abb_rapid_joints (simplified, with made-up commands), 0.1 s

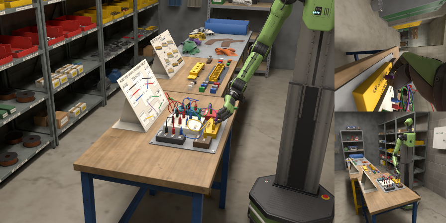R joints -10 21 75 -10 -32, 445 -378 861, 39 -59 -71, 85 53 2, 0, tips 12 39 122, 15 61 126, 6 45 62, -10 43 56. Torso joints 922. Base. Camera 2150 201 1676, -82 -41 -40, -46 89 1
MoveAbsJ [-10.4,21.1,75.0,-10.2,-32.4], v10, fine, tool0;
g_MoveTo 0.0;
Set_thumb [12.0,39.0,122.4];
Set_index [15.4,60.6,125.6];
Set_middle [6.4,44.9,62.4];
Set_ring [-9.9,42.8,55.5];
Set_torso [922.2];
Set_base [0.0,0.0,0.0];

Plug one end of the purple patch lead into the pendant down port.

MoveAbsJ [-11.2,21.5,76.4,-11.6,-32.2], v80, fine, tool0;
Set_thumb [18.4,64.9,110.0];
Set_index [21.8,27.9,108.9];
Set_middle [6.3,44.7,63.2];
Set_ring [-9.9,41.9,56.0];
